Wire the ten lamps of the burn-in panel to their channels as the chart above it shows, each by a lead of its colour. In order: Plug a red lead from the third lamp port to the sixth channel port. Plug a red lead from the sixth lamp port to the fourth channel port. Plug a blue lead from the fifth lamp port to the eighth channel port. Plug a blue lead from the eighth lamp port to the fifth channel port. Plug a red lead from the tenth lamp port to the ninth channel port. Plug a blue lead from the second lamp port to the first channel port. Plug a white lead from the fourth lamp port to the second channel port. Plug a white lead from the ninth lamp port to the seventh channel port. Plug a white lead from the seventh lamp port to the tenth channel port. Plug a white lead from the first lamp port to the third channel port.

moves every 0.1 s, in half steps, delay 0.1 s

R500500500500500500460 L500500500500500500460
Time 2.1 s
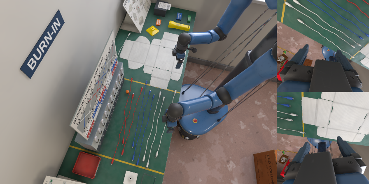C565 R575776436500600500491500600094e644739470 L553776323500600500491500600094e626733352

R498496502500502502460 L500496502500498502460
R496492504500502504460 L500492506500498504460
R485478511499506510500 L501478518499494510500
R473462519499514520460 L500462532499486520500
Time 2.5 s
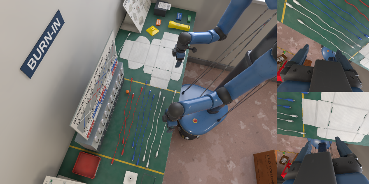C565 R573773437496600500493500600068e644739470 L552773325496600500489500599079e628734353

R465448526501518526460 L502448544497482526460
R460442530502520530468 L501442550494480530460
R456438532502520532500 L501440550492480532472
R456438532504520532500 L501440550492480530500
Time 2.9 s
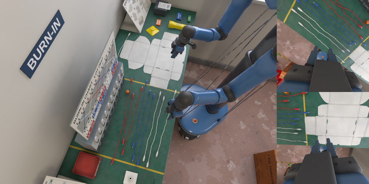C565 R565761443475597502508500600022e645739470 L553761335475597493474501597022e638737358

R456440530506522532500 L499438550492478530500
R456440530506522532500 L499440550490478530500
R456438530508522531500 L501440550488480529500
R456438530508522531500 L501440550488480529500
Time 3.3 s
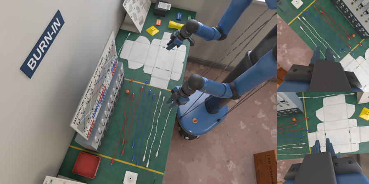C565 R555747449453588512525500597022e644739470 L552748346456588479459501591022e646739363

R458440530510520531500 L501440550488480529500
R458440530512520531500 L501440550486480527500
R465450524511518525500 L500450542487482523500
R473464517509514519500 L498464532489488517500
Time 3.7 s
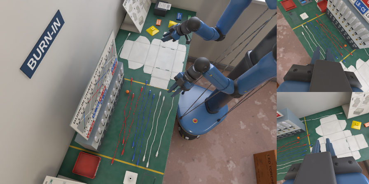C565 R546735455439575526539500592022e640739468 L553735357444574463445500584022e648739365

R483478511505508512500 L499478518493494510500
R494490504 L500490508498496504500
hold
hold
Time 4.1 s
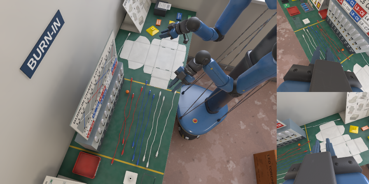C565 R544732456436571530542500591022e639739467 L552732360442571459442500582022e647739366

hold
B501503499
B502509495
B505518490
B507528486
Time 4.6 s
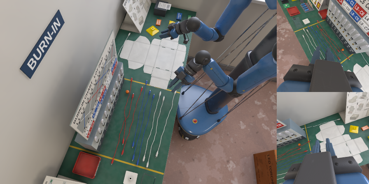C565 R544732456436571530543501590022e639739464 L551732359442570460443500582022e646739362

B510537482
R499498490 B512544478
B514551474
B515556471
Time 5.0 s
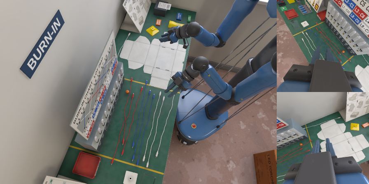C565 R543732445438571534548500588022e638739446 L545732348439571463448500586022e639739345

B517560469
B518562468
B518565466
B518565466
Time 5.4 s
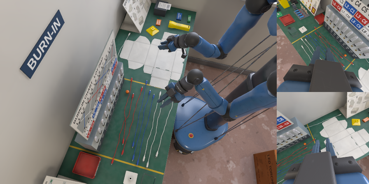C565 R541732430441571540556500583022e635739422 L533732333436571469457500590022e626739320

B518564467
B517562468
B516559470
B515554472
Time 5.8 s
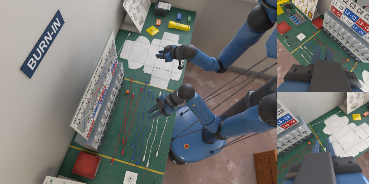C565 R537732414446571546565500576022e630739397 L519732319433571476466500594022e611739297

B513547475
B511540479
B509533484
B506525488
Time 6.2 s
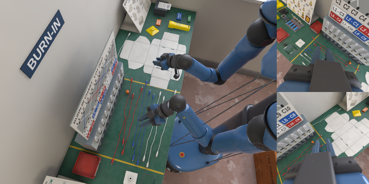C565 R532732404449571549570500572022e625739381 L508732309432571481473500596022e599739283

B503515492
hold
hold
hold
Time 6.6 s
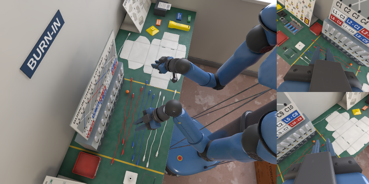C565 R531732401450571551571500570022e624739378 L505732307432571482475500597022e597739280

hold
hold
hold
hold
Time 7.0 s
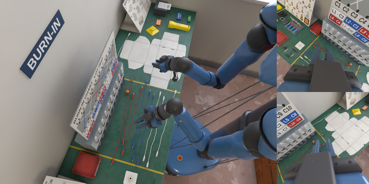C565 R532732402450571550571500570022e624739378 L506732308432571482475500597022e597739280

hold
hold
hold
R500502500 L500502500
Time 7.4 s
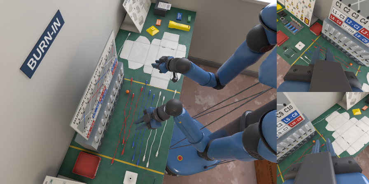C565 R532732401450571550571500570022e624739378 L506732308432571482475500597022e597739280

R500510498e500510500 L500510498e500510500
R500520498e500522500 L500522498e500522500
R500530500e498534500 L500530500e498534502
R500540502e500540500 L500538502e500540500
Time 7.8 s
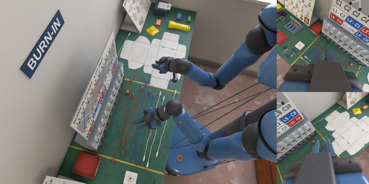C565 R532735401450571550571500570022e624743378 L506736307432571482475500597022e597743280

R500550502e504542500 L500548502e504542498
R500550500e506542500 L500550500e506542496
R500544498e502542500 L500544500e502542498
R500542498e502542500 L500544500e502542498
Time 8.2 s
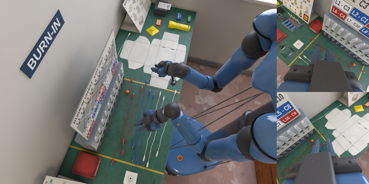C565 R532746402450571550571500570022e625753378 L505746308432571482475500597022e598753280

R500538500e500540500 L500540500e500540500
R500538500e500540500 L500538500e500540500
R500538500e498540500 L500536500e498540500
R502540500e500540500 L500540500e500540500
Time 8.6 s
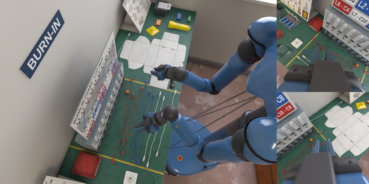C565 R531755401450571550571500570022e625761378 L505755308432571482475500597022e598761280

R502540500e502540500 L500540500e500540500
R500538500e500540500 L502538498e500540500
R500538500e498540500 L502538498e500540500
R500538500e498540500 L500540500e500540500
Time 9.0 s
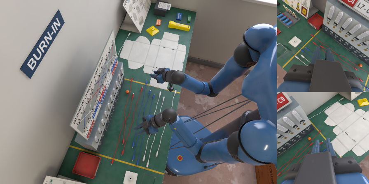C565 R532764401450571550571500570022e625770378 L506764308432571482475500597022e598770279

R500538500e498540500 L500538500e498540502
R500540500e500540500 L500538500e498540502
R500542500e502540500 L500540500e500540500
R500540500e500540500 L500540500e500540500
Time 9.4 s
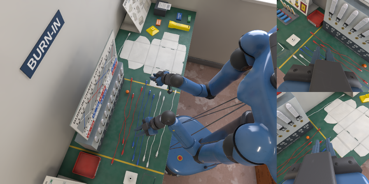C565 R532773401450571550571500570022e625779378 L506773308432571482475500597022e598779279

R500538500e498540500 L500540500e500540500
R500532500e496540500 L500534500e496540502
R500524500e492538500 L500524500e492538506
R500514500e494524500 L500512500e494524504
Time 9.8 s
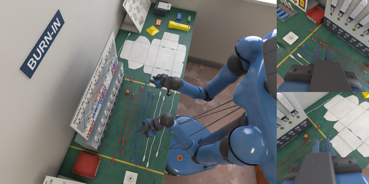C565 R532781401450571550571500570022e624788378 L506781308432571482475500597022e597788280

hold
hold
L502502500
hold
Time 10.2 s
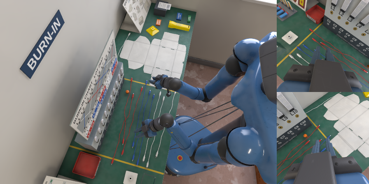C565 R531782401450571550571500570022e624789378 L505782308432571482475500597022e597789280

hold
R502500502500502500500 L498500498500498500500
R502500506500506500500 L498500494500492500500
R499500514500514500500 L495500488500482500500
